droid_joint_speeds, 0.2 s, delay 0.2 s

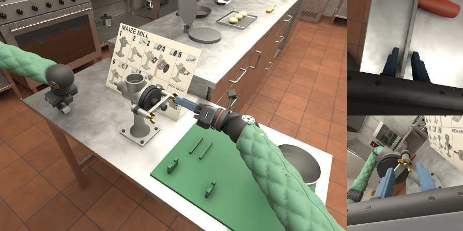R joints 92 67 -98 107 6 45 -62, 746 -226 190, 9 100 0, 79 -7 -61, 42. L joints 106 51 -113 125 -101 100 -22, 640 283 19, 9 46 -88, 99 -9 5, 26. Torso joints 494. Base. Camera 267 -444 620, 65 33 -69, 49 -87 4

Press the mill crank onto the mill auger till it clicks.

[0.00, 0.00, 0.00, 0.00, 0.00, 0.00, 0.00, 0.62, 0.00, 0.00, 0.00, 0.01, -0.02, 0.00, 0.01, 0.76, 0.000, 0.000, 0.000, 0.00]
